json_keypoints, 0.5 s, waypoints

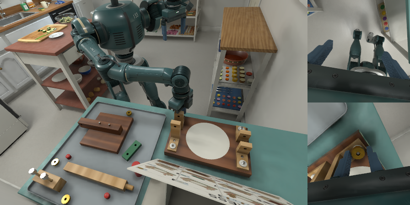R 607 -55 75, 0 3 -100, -23 97 3, 35. L 313 163 286, 0 0 -100, 0 -100 0, 110. Base. Camera 931 -378 613, -61 36 -70, 59 80 -10
{"right": {"points": [606.2, -58.9, 195.3, 612.8, -81.7, 74.5, 600.2, -28.3, 76.2]}, "left": {"points": [312.6, 163.1, 406.5, 312.6, 98.0, 286.5, 312.5, 228.0, 286.4]}, "base": [0.0, 0.0, 0.000]}

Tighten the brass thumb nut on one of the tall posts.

{"right": {"points": [607.0, -58.9, 194.6, 611.7, -73.9, 74.1, 602.9, -36.0, 75.3]}, "left": {"points": [312.7, 163.1, 406.5, 312.7, 98.0, 286.6, 312.6, 228.0, 286.4]}, "base": [0.4, 0.3, 0.000]}
